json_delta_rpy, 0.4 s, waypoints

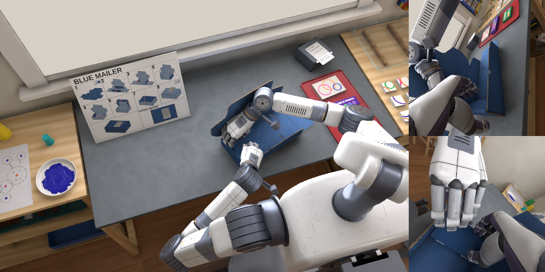R 477 101 91, 1 3 -100, -35 94 2, 37, tips 14 21 125, 21 73 125, 4 73 126, -12 74 122, -28 76 109. L 377 85 105, 31 11 -94, -73 67 -16, 64, tips 15 -7 124, 21 -86 125, 4 -87 125, -12 -87 122, -28 -89 109. Base. Camera -97 369 1349, 44 -11 -89, -24 -97 0

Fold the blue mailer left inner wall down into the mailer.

{"right": {"position": {"x": 2.9, "y": -3.6, "z": -20.1}, "rotation": {"roll": -2.2, "pitch": -0.7, "yaw": -0.4}, "grip": 0.44, "thumb": {"thumb_x": 0.2, "thumb_y": 0.0, "thumb_z": 0.3}, "index": {"index_x": -0.9, "index_y": 9.8, "index_z": 1.9}, "middle": {"middle_x": -0.8, "middle_y": 0.6, "middle_z": 0.3}, "ring": {"ring_x": 0.0, "ring_y": -0.1, "ring_z": 0.0}, "little": {"little_x": 0.1, "little_y": -0.1, "little_z": 0.0}}, "left": {"position": {"x": 5.3, "y": 7.3, "z": -4.3}, "rotation": {"roll": 0.5, "pitch": 5.6, "yaw": -17.1}, "thumb": {"thumb_x": 0.3, "thumb_y": -0.8, "thumb_z": -0.3}, "index": {"index_x": 0.0, "index_y": -0.2, "index_z": 0.0}, "middle": {"middle_x": 0.0, "middle_y": -0.2, "middle_z": 0.0}, "ring": {"ring_x": -0.1, "ring_y": 0.4, "ring_z": -0.1}, "little": {"little_x": 0.0, "little_y": 0.0, "little_z": 0.2}}}
